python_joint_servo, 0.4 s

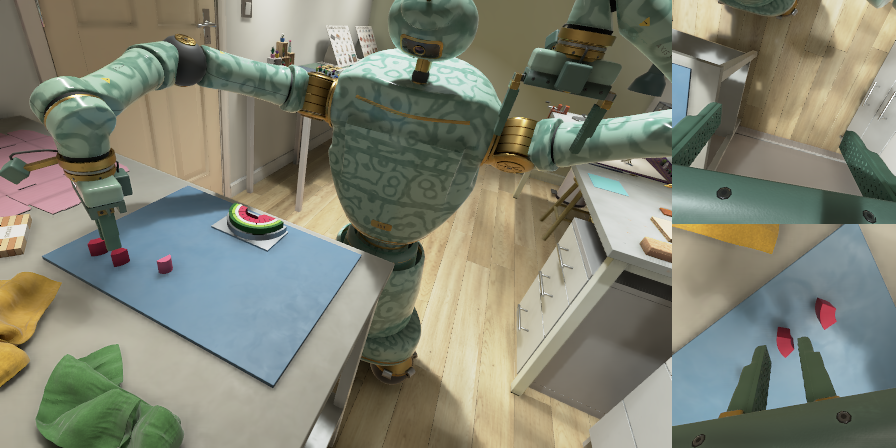R joints 130 46 -118 68 -103 99 14, 652 -389 828, 0 0 -100, -46 -89 0, 27. L joints 151 53 -72 121 -104 154 -161, 344 226 1077, 0 0 -100, 0 100 0, 110. Torso joints 126. Base. Camera 977 78 1218, -81 -21 -55, -34 93 15
right.servo_j([2.263, 0.810, -2.054, 1.193, -1.798, 1.731, 0.251])
right.gripper.move(0.027)
left.servo_j([2.629, 0.927, -1.261, 2.111, -1.814, 2.683, -2.808])
left.gripper.move(0.110)
torso.move(0.126)
base.move(0.000, 0.000, 0.000)

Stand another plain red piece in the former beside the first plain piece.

right.servo_j([2.216, 0.816, -2.044, 1.201, -1.799, 1.683, 0.279])
